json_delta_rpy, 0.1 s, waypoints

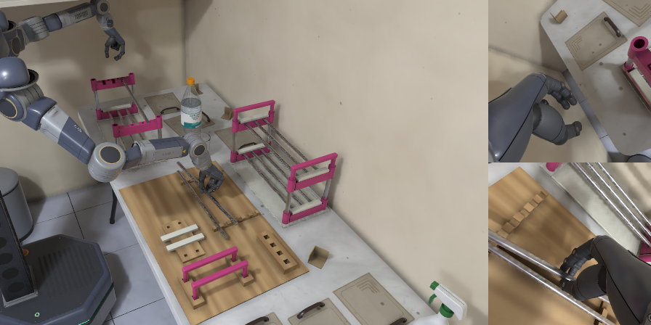R 599 -353 804, -27 -2 -96, 96 6 -27, 9, tips 15 35 125, 24 58 126, 7 59 125, -10 40 58, -21 40 52. L 533 522 983, -40 0 -92, -92 0 40, 28, tips 15 -25 124, 24 -68 125, 7 -68 126, -10 -40 66, -21 -40 59. Base. Camera 61 -1446 1868, 43 67 -61, 86 -50 6

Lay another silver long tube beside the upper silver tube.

{"right": {"position": {"x": -18.2, "y": 76.7, "z": 87.4}, "rotation": {"roll": 0.0, "pitch": 1.3, "yaw": 25.1}, "grip": 0.00, "thumb": {"thumb_x": 1.1, "thumb_y": 10.1, "thumb_z": -3.1}, "index": {"index_x": -1.3, "index_y": -6.1, "index_z": -2.0}, "middle": {"middle_x": -0.4, "middle_y": -3.0, "middle_z": -1.0}, "ring": {"ring_x": -0.1, "ring_y": 0.3, "ring_z": -0.6}, "little": {"little_x": -0.3, "little_y": 1.9, "little_z": -1.8}}, "left": {"position": {"x": -8.8, "y": 8.8, "z": -9.0}, "rotation": {"roll": 0.3, "pitch": 0.3, "yaw": 0.0}, "thumb": {"thumb_x": 0.0, "thumb_y": 0.7, "thumb_z": 0.5}, "index": {"index_x": 0.4, "index_y": -0.5, "index_z": 0.4}, "middle": {"middle_x": 0.0, "middle_y": 0.6, "middle_z": 0.0}, "ring": {"ring_x": 0.0, "ring_y": -0.6, "ring_z": -1.2}, "little": {"little_x": -0.6, "little_y": -0.1, "little_z": -0.4}}, "base": {"forward": 0.0, "left": 0.8, "turn_left": 0.0}}
